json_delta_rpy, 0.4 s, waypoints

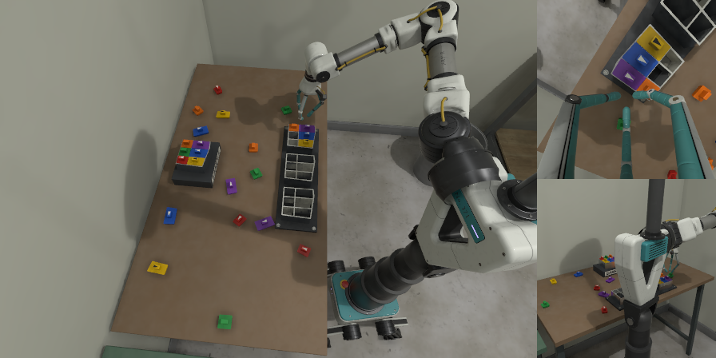R 246 -669 969, 5 0 -100, 99 -9 5, 27, tips 0 -19 198, 18 10 199, -17 10 199. Base. Camera 503 196 1946, -6 -50 -86, -99 12 0

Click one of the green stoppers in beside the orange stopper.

{"arm": {"position": {"x": 40.6, "y": -104.7, "z": -34.2}, "rotation": {"roll": 0.1, "pitch": 2.3, "yaw": 16.0}, "grip": 0.18, "thumb": {"thumb_x": 0.0, "thumb_y": -2.6, "thumb_z": 1.2}, "index": {"index_x": 1.7, "index_y": 0.8, "index_z": 1.0}, "middle": {"middle_x": -1.3, "middle_y": 0.8, "middle_z": 0.2}}, "base": {"forward": 0.0, "left": -0.1, "turn_left": 0.0}}
